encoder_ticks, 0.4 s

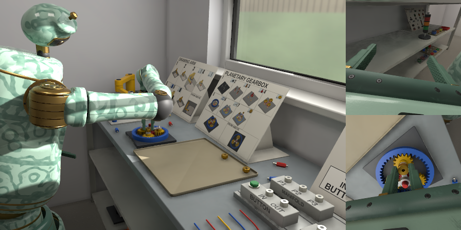R joints 100 3 -80 83 -141 122 154, 526 43 828, 0 0 -100, -89 46 0, 22. L joints -33 20 20 88 164 -89 59, 232 310 607, 69 -72 -7, -71 -66 -25, 110. Torso joints 162. Base. Camera 24 -1100 1276, 45 84 -30, 88 -47 1
3181,2087,1139,2993,443,3432,3801,22,1672,2272,2272,3051,3911,1035,2718,110,162,0,0,2048

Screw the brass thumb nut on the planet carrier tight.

3182,2088,1138,2993,445,3431,3795,37,1672,2272,2272,3051,3911,1034,2718,110,162,0,0,2048
